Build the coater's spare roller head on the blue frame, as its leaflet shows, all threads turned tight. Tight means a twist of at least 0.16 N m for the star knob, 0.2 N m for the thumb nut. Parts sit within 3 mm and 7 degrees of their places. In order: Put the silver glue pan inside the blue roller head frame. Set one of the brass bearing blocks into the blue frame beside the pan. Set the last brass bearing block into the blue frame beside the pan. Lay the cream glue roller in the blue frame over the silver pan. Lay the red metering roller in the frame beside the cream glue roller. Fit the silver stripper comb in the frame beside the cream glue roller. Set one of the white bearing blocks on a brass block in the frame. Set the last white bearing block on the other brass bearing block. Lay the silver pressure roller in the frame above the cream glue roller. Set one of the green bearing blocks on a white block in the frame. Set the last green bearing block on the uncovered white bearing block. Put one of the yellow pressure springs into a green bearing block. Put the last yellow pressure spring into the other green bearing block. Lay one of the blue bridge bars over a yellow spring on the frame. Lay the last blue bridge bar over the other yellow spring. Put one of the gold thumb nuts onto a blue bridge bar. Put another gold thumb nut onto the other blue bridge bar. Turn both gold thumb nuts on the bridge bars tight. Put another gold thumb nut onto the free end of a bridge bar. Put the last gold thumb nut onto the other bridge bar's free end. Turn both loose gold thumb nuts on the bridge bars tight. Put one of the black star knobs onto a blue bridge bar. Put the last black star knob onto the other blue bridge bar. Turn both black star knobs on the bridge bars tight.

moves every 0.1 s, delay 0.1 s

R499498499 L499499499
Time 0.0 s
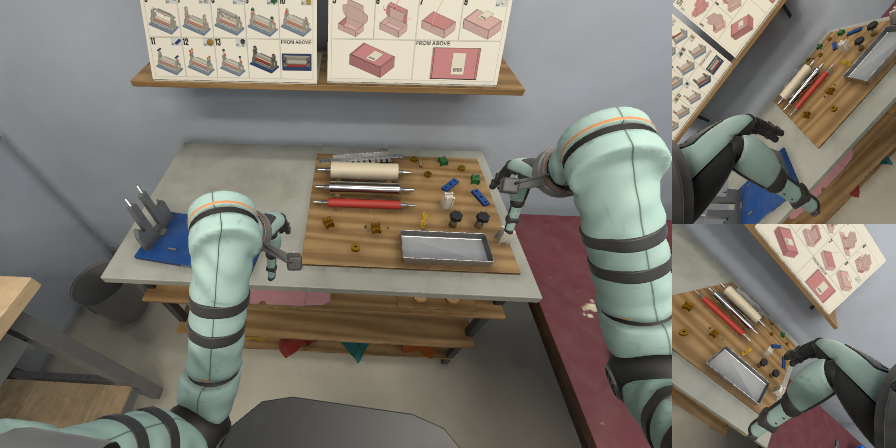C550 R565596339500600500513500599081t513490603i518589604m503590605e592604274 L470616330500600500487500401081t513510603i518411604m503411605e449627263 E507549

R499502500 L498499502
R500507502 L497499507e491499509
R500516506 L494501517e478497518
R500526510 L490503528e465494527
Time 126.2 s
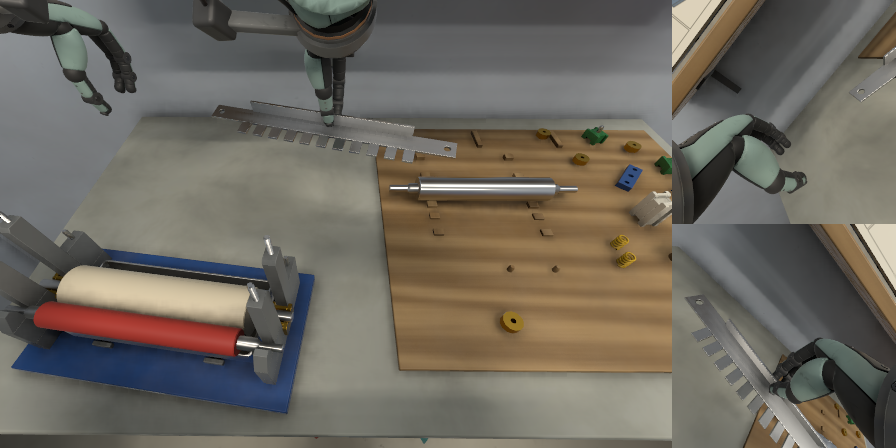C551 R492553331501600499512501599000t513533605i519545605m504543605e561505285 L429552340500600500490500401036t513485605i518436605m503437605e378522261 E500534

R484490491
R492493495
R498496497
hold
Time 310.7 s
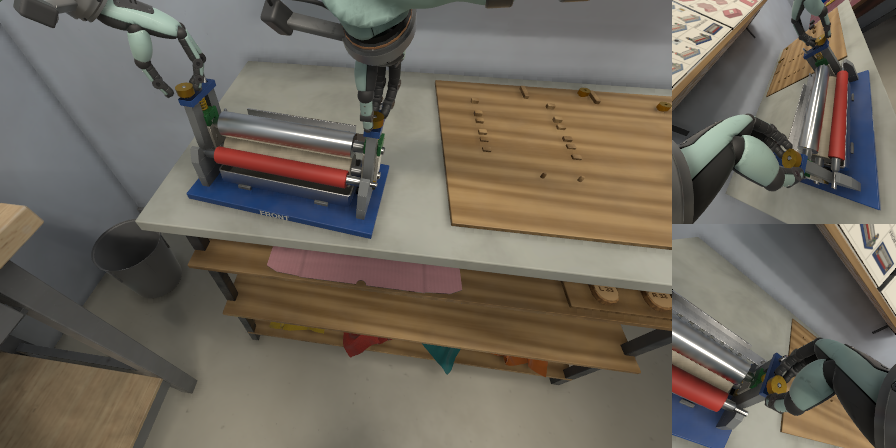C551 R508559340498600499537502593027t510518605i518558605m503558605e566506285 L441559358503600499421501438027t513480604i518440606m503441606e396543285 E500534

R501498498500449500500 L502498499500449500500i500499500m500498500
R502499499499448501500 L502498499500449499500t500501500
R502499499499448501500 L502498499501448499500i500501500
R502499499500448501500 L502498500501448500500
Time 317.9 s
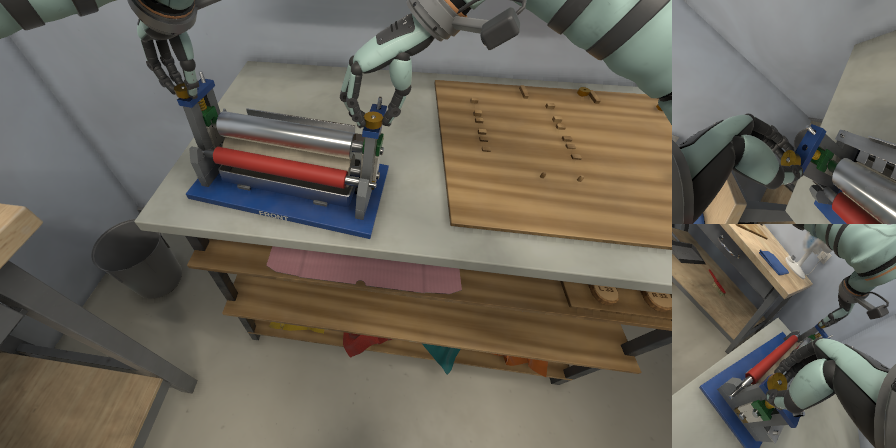C551 R509560340501600498402502518018t512524604i518555605m504555605e581538292 L441560359499600503577502436018t514476604i518446605m503446605e410523288 E500534

R500498499500549500500i499490497m500496499 L500498497500549500500t499489497i499508498m500505499
R499498499500549500500 L500498498501550500500i499509498
R499498499500549500500 L499498498500550499500
R500498500500550500500 L499498498500550499500
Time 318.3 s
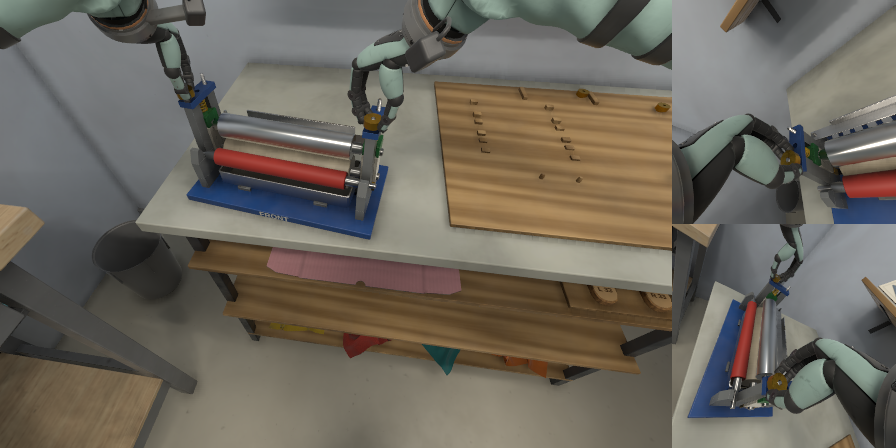C551 R508560340500600497439502579018t512524604i518554605m503554605e588528287 L441560359501600502513502401017t514475604i518446605m503446605e394532282 E500534

R500498500500550500500 L499498498500550499500
R500498500501550500500 L499498498500549499500
R500498500501550500500 L499498498500549499500
R500498500500551500500 L499498498500550500500
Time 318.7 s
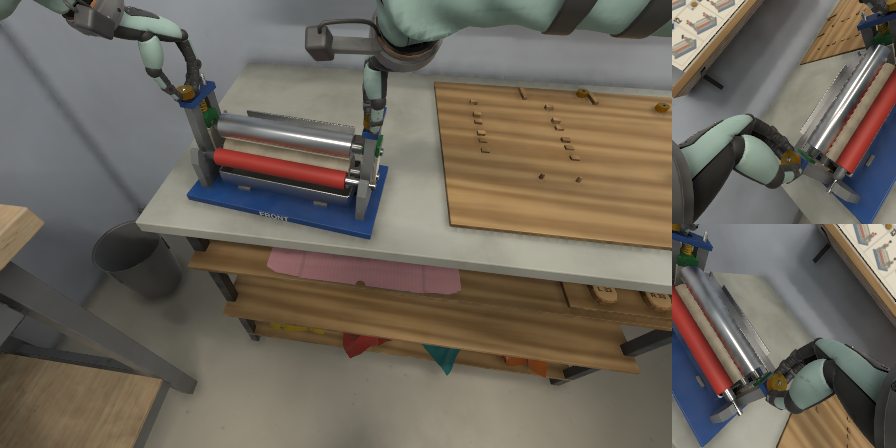C551 R508560340498600498510502599018t512523604i518553605m503553605e578515287 L441560359503600501442502419017t514475604i518446606m503446605e390541281 E500534

R500498500500551500500 L499499499499550500500
R500498500500548499500i499493498m500499500 L500499499499548500500
R500498500500540499500 L500498498500541499500t497490497
R501498499500530500500 L500498498500531500500
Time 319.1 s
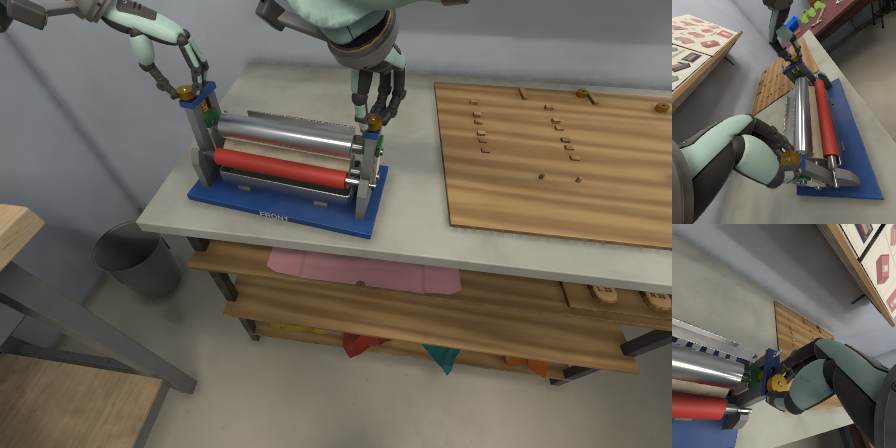C551 R508560341498600500574501567018t511522604i518553605m503553605e557504285 L441560359503600499402503479017t514475604i518446606m503446606e402543289 E500534

R501498499500517500500t504516496i500494498m500498499 L501498498500517501500
hold
hold
Lt498491497i499510496m501507497
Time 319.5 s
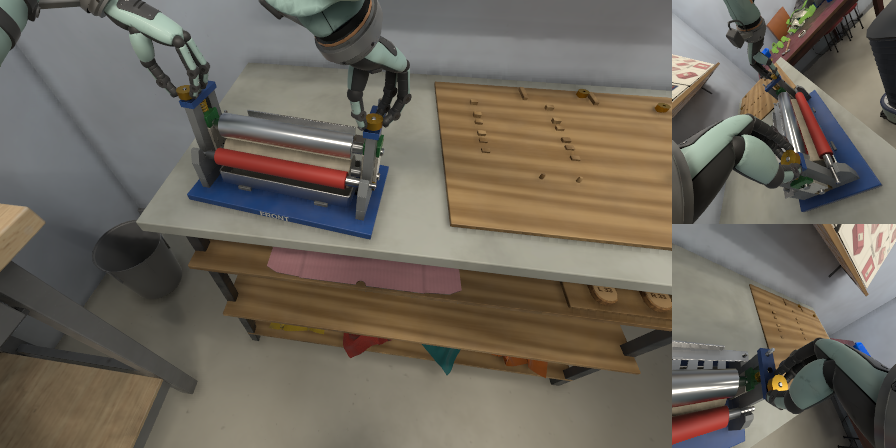C551 R509560341498600501587501549017t512523604i518552605m503554605e548502284 L441560359503600499400503500017t514475604i518445606m503445606e413539293 E500534

R501498499t503511497i499495498 Lt498493498i500508497m501505498
R501498499499498501500t501504500i500498500m500499500 L501498498499498500500t499498499i500503499m500502499
R501498499499495501500t500499500i500501500m500501500 L501498498499494500500t500501500i500499500m500499500
R501498499499486500500t500499500i500501500m500502500 L501498497500485500500t500501500i500498500m499498500
R500498498499475500500t500499499i500502500m500503500 L501497498500475500500t500501500i500498500m500498500
